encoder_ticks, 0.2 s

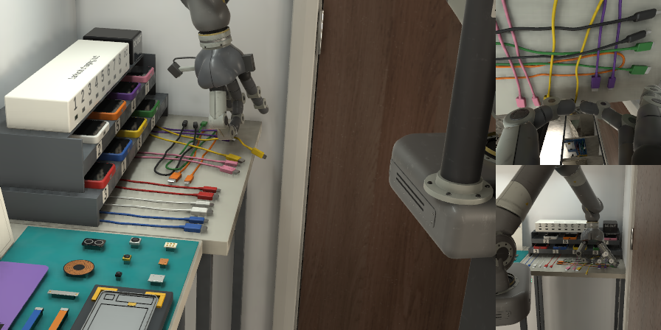R joints -43 38 6 92 -31 72 60, 451 379 881, -5 -21 -98, 90 -43 5, 6, tips 0 -17 156, 30 117 164, 0 12 157, -30 117 164. Torso joints 708. Base. Camera -944 607 1415, 90 -17 -39, -17 -99 4
1561,2480,2117,3099,1695,2866,2731,6,0,-17,156,30,117,164,0,12,157,-30,117,164,708,0,0,2048

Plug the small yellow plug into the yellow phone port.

1557,2501,2116,3085,1697,2855,2738,7,0,-18,158,30,127,156,0,16,160,-30,127,155,708,0,0,2048
